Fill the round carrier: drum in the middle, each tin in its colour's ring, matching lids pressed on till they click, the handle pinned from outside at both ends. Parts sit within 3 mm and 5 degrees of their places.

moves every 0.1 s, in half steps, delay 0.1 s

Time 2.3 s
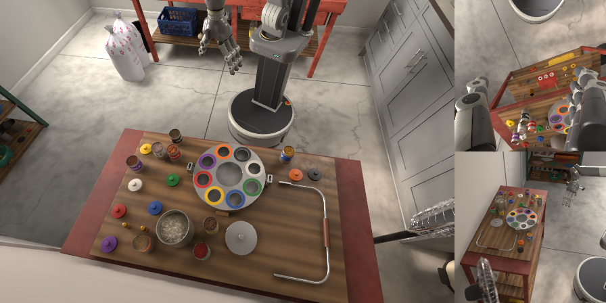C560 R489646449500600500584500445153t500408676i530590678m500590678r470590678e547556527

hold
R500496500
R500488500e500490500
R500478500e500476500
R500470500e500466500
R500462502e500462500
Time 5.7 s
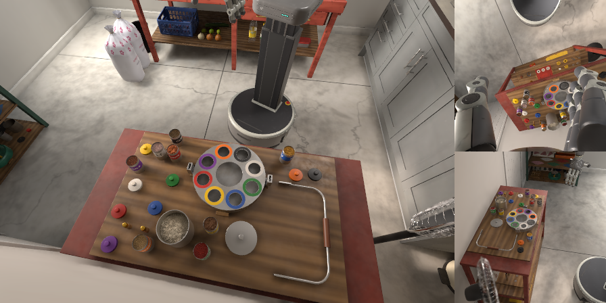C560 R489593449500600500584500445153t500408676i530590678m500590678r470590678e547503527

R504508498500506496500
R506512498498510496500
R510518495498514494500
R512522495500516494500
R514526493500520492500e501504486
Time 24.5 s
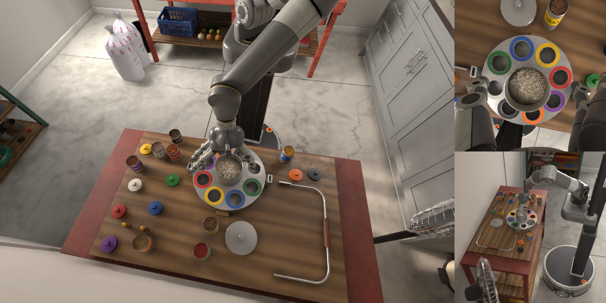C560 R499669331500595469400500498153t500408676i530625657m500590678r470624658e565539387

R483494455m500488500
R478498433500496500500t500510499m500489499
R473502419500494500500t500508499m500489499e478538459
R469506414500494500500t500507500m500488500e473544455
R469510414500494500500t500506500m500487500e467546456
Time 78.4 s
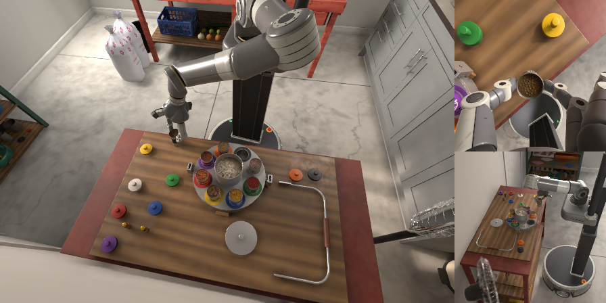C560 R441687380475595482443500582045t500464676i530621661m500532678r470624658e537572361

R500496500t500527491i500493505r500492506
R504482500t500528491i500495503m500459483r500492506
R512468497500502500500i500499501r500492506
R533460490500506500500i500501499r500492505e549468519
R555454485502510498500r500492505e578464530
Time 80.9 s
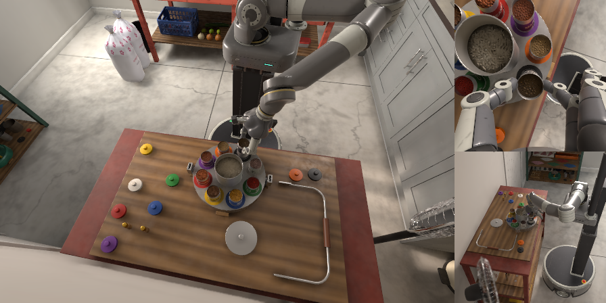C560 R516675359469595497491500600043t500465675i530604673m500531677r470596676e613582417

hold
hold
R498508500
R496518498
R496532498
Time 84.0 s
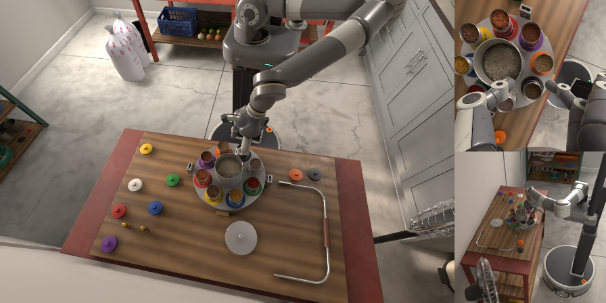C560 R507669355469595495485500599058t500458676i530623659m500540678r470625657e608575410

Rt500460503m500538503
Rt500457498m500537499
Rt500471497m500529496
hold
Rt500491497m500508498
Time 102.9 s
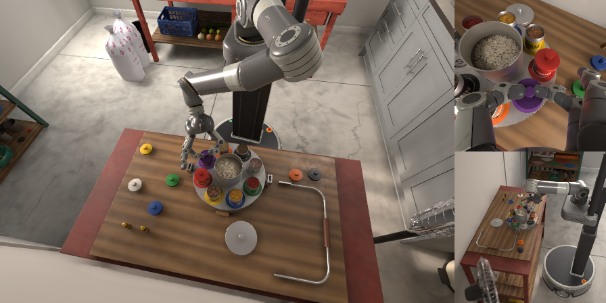C560 R478684348516572433404495472013t500480653i530594677m500516657r470594676e541579360

R498482504t500499501m500501501
R496466500t500497501m500502500
R482458493500504502500t500492503i500514493m500507500r500514493
R457464486504510502500t500491503i500519489m500509501r500520489
R433478478506514502500t500495503i500523486m500507502r500520488e494508496
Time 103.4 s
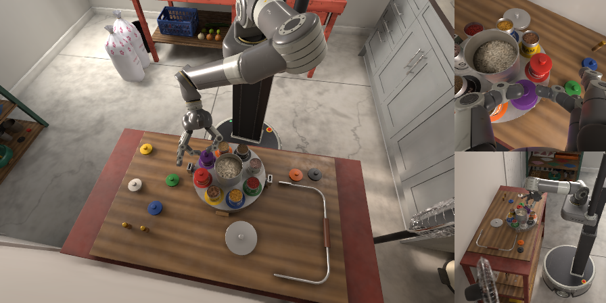C560 R471675346512573433403494476028t500473656i530608669m500524658r470609669e542574361

R412496473508520502500i500515489m500503502r500516489e485532491
R404512471508522504500i500512491r500512491e481544487
R402524471508524504500t500501501r500508493e473554487
R402530471508524504500i500506494r500505496e473556487
R402532471510524503500t500500501i500505496e471556490
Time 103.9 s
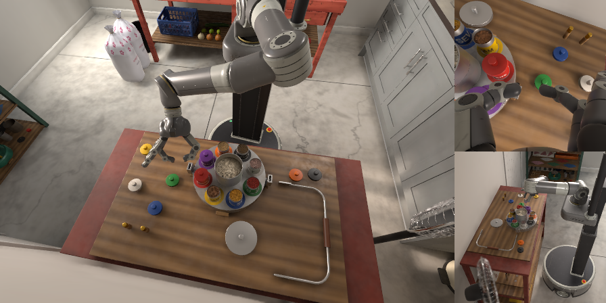C560 R447679339499579438400494494030t500472657i530621660m500525660r470623658e534585358

R404534471510524503500i500504496e466554494
R404534471508524504500e462554496
R402532471508524504500e460550496
R404532471510524501500i500505496
R406534473510524501500
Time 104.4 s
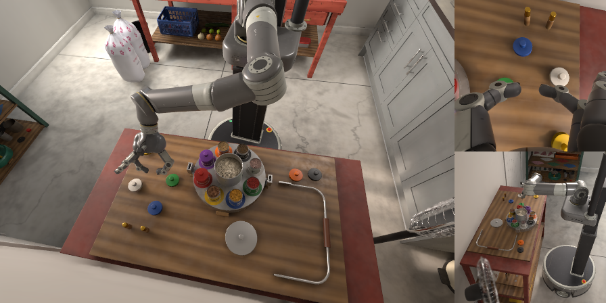C560 R420689331487584448401494514030t500472658i530622659m500525660r470625657e521598357

R408534473508522502500i500503497e450544505
R423528476506520502500e454542507
R441520483504516502500e464528506
R465510488502510502500e482518505
R488506497e498512502
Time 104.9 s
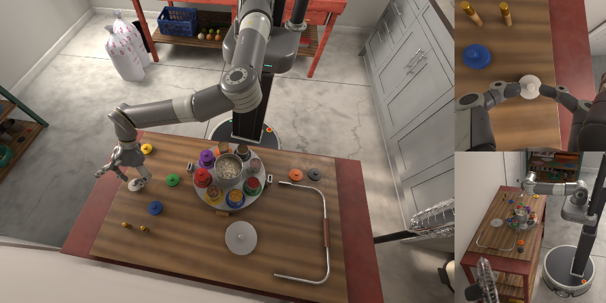C560 R401695325480587455405493529030t500472658i530625657m500525660r470625657e509606359

Re504500500
hold
Rt500501500m500499500
R500510500t500502499i500499501m500497499
R500524500t500506498i500495505m500490496r500497503
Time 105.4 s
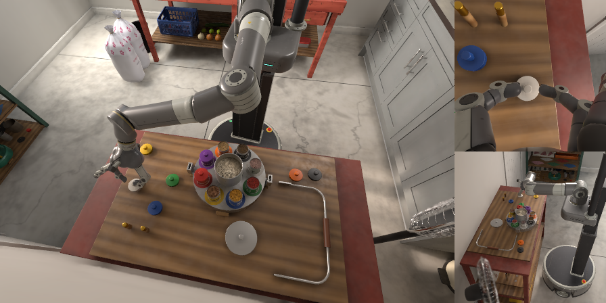C560 R401697325479587456405493530028t500473657i530625657m500524660r470625657e509607359

R500530500t500502499i500499501m500496499r500499500
R502530500500498502500t500507498i500495504m500490496r500497503
R502520502t500501500i500501499m500500501r500501499
Rt500499501i500503497m500504502r500502498
R500502500m500507504
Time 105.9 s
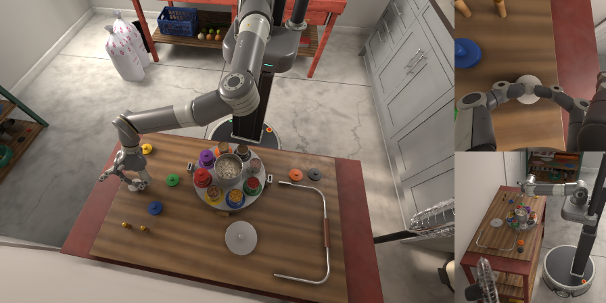C560 R401702325479587455405492529020t500476657i530623658m500519659r470623658e509610359

Rm500498502
Rm500496501
Rt500500501m500495500
Rm500495500
Rm500495500
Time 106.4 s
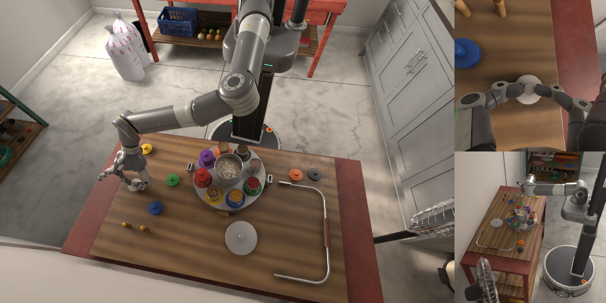C560 R401702325479587455405492529018t500476657i530625657m500516660r470624657e508610359

Rm500498500
Rt500507497i500496503m500490494r500497503
Rt500513494i500493506m500481488r500494505
R502498500t500517491i500493506m500476483r500493506
R506482502500502500500t500512494i500492506m500482489r500492506
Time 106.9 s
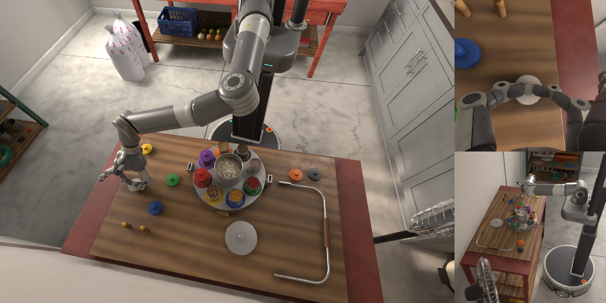C560 R401702325479587455405492529011t500479657i530619661m500513659r470620661e509610359

R516466503500504500500t500510496i500492506m500486493r500492506e528486494
R542458506500510500500t500507498i500492506m500489495r500492506
R569458512500514500500t500508497i500492505m500488494r500492505
R587458515500518500500i500492505m500487493r500492505
R597460517500520500500t500510495i500492505m500485491r500492505e618468501
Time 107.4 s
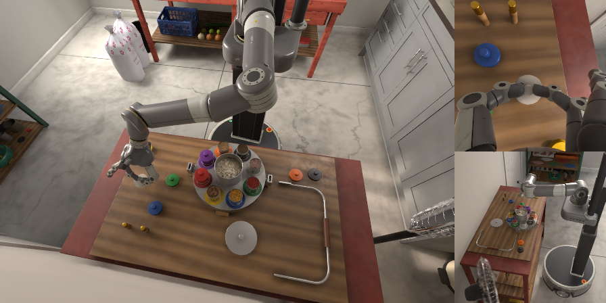C560 R415692328474587457408492539012t500479657i530607669m500513660r470608669e527602357

R601460516502522500500t500512494i500492505m500482489r500492505e623470511
R601460518502522498500t500513493i500492504m500480488r500492504e623470519
R599458518500522500500t500514492i500493503m500477486r500493503
R601462518502522500500t500516491i500495502m500475484r500495502
R603462516502522498500i500497502r500496502
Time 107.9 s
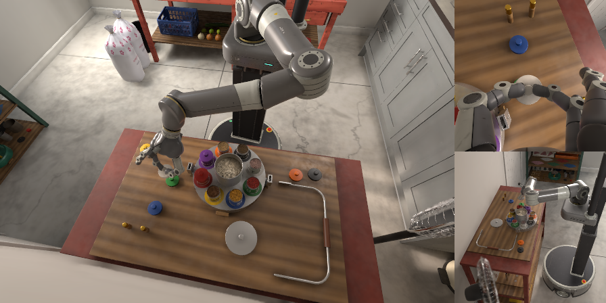C560 R443680333466587463419492558011t500479657i530597675m500513659r470597675e561593364

R601462514502522498500i500498501e611472558
R601464514502522500500e608476568
R603468514500520500500e604472576
R605472514500520500500e599476585
R605476514502522500500e593484591
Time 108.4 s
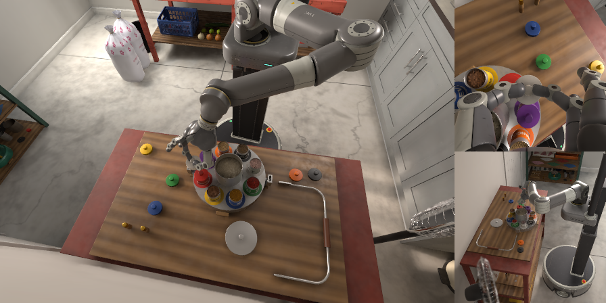C560 R474670339459587472434493574011t500479657i530594676m500513659r470594677e591586384

R605478512502522500500e585494595
R607482510502522500500
R609490510502522500500
R609494510502520500500
R609500508502522500500e549530591
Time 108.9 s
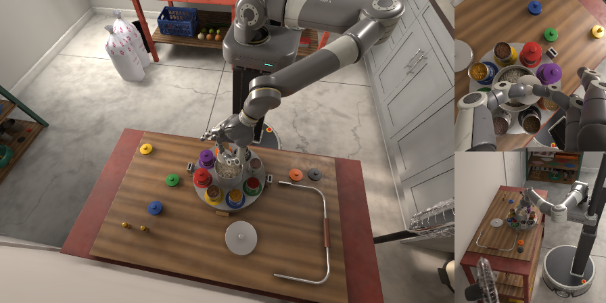C560 R501667342454587480448493585011t500479657i530595676m500513659r470594677e611587411

R606510504500524500500e539542582
R596526501500524500500e523546559
R582540497502522498500e514544537
R554546493502516498500
R530544492502512498500
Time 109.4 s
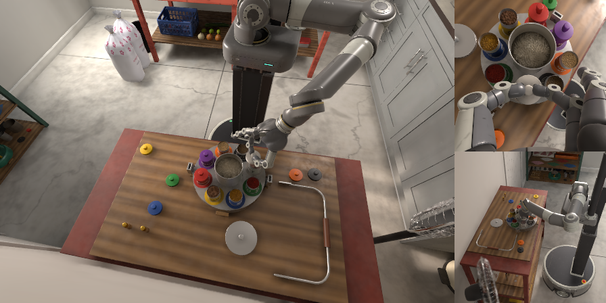C560 R525676342451587490468492594011t500479657i530595676m500513659r470594677e618599427

R512526495
hold
Rt500514493i500499500m500478487
Rt500510495i500497501m500483491r500497501
R500502498t500507497i500496502m500488494r500496502
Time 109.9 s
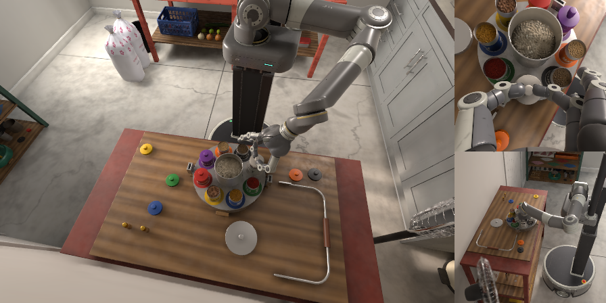C560 R526678342452587492469492595011t500479657i530593677m500513660r470593677e618601426

R498510498i500498501m500489494r500498501
R496518500t500507497i500501500r500501500
R496520500r500502499
R498518500
R500522500
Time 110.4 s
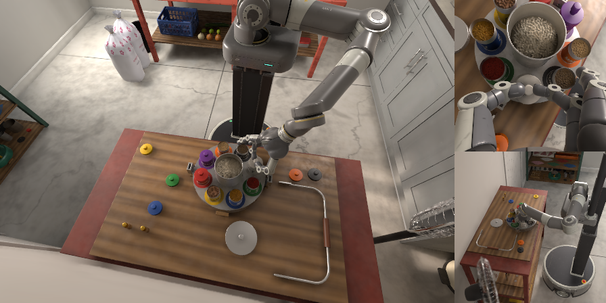C560 R525683342452587492469492595012t500479657i530593677m500514660r470593677e617604425

R500528500
R500532500
R500540502t500508497i500502499m500485493r500501499
R500538502t500509498m500482492
Rt500510498m500479491
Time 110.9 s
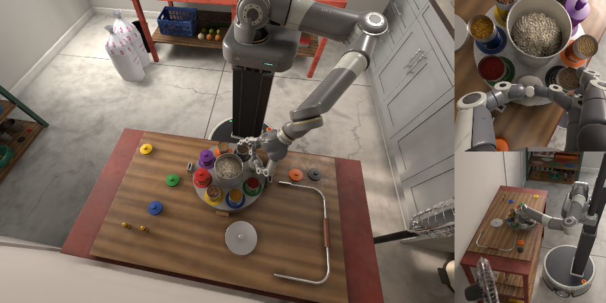C560 R525684341452587490469494595011t500481653i530594677m500515657r470594676e617605425

Rt500511498m500478490
Rt500513497m500475488
Rt500513496m500474487
hold
Rt500513497m500475488
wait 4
R502522502t500509498m500481492
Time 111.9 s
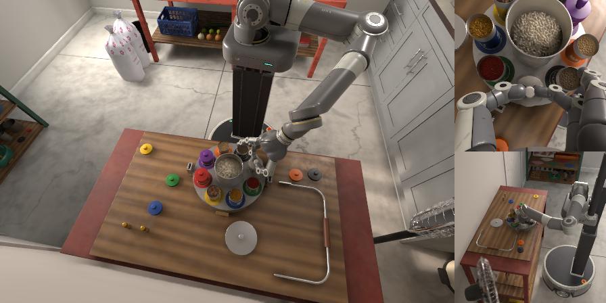C560 R525685341453587490469494595010t500481653i530595676m500515656r470594676e617605425

R502510504t500503500m500493499
R500500502t500499500m500499500
R500490500t500500499
R502474500t500499499m500500499
R506462502t500498499m500501499e505488512
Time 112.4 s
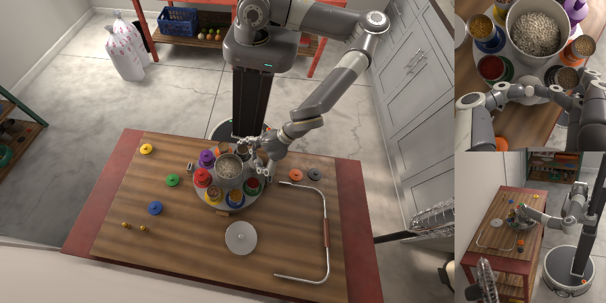C560 R526682341452587491469492595014t500479654i530595676m500516658r470594676e617603425

R524472503500496500500t500494501i500510495m500507500r500510495e505486518
R544488502502494498500t500493503i500517491m500510502r500520489e507484524
R568504498502490496500t500495503i500517490m500508502r500518490e510488535
R588518497504486494500t500498503i500516489m500504502r500515490e510498541
R598526496504486492500i500514489r500512492
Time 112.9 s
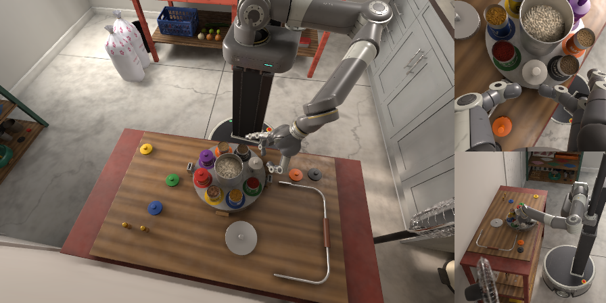C560 R541679341456589489462492592030t500472656i530613666m500525659r470613666e620600433

R596530495504486492500i500511492r500510493
R598530493504484492500t500500501i500507494r500507494
R598532493506484492500r500503497
R598534493506484492500
R596532491504484492500i500505496e501510512
